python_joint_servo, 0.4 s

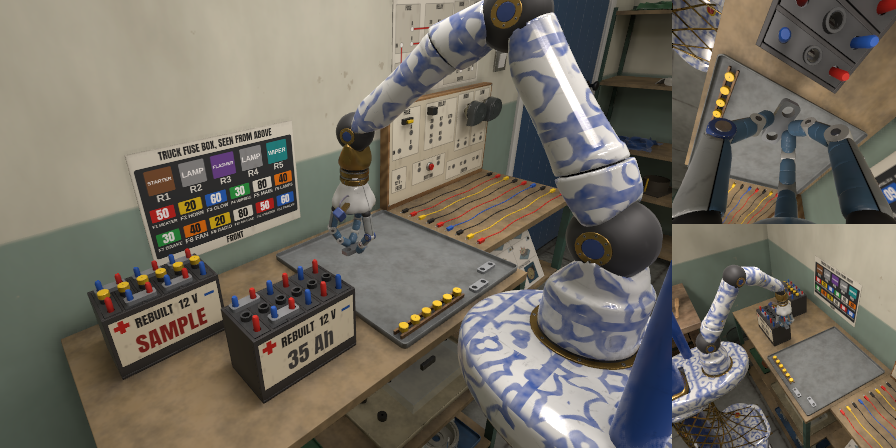R joints 4 28 19 106 -13 45 21, 514 87 213, 6 0 -100, 100 1 6, 15, tips 0 -22 147, 6 11 143, -7 11 143. Torso joints 592. Base. Camera -104 615 666, 71 -55 -45, -63 -77 -4
arm.servo_j([0.068, 0.490, 0.331, 1.847, -0.234, 0.781, 0.375])
arm.gripper.move(0.015)
arm.move_thumb(0.000, -0.022, 0.147)
arm.move_index(0.006, 0.011, 0.143)
arm.move_middle(-0.007, 0.011, 0.143)
torso.move(0.592)
base.move(0.000, 0.000, 0.000)

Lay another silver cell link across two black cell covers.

arm.servo_j([-0.155, 0.589, 0.314, 1.664, -0.274, 0.846, 0.578])
arm.gripper.move(0.001)
arm.move_thumb(0.000, -0.005, 0.139)
arm.move_index(-0.002, -0.001, 0.136)
arm.move_middle(0.000, 0.000, 0.136)
